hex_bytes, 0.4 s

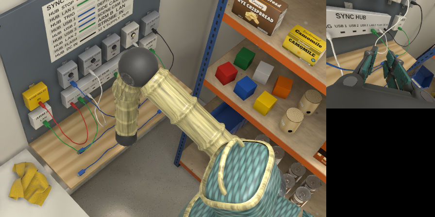R 5 1520 1047, -1 42 91, 100 1 1, 26. Base. Camera 1696, 9 82 56, 99 -11 0

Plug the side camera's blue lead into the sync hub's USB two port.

5E49B2BC955F74B95DC49800800800
